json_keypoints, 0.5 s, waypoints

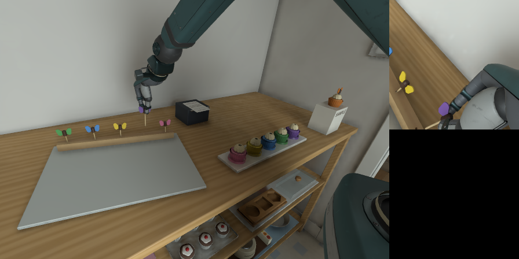R 681 -232 950, 0 0 -100, 93 -37 0, 1, tips 15 33 124, 16 55 126, 6 44 66. Base. Camera 268 265 1213, 36 -81 -47, -90 -44 7
{"arm": {"points": [680.4, -231.6, 1069.6, 670.9, -227.8, 949.6, 690.5, -235.6, 949.6], "thumb": [14.8, 33.1, 124.3], "index": [16.1, 54.9, 125.8], "middle": [6.5, 43.7, 66.4]}, "base": [0.0, 0.0, 0.000]}

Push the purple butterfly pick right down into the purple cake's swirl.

{"arm": {"points": [596.3, -290.1, 1127.1, 587.4, -285.0, 1007.1, 604.7, -295.0, 1007.1], "thumb": [16.2, 43.9, 121.3], "index": [17.3, 44.9, 122.3], "middle": [6.5, 43.7, 62.9]}, "base": [0.1, 0.0, 0.000]}
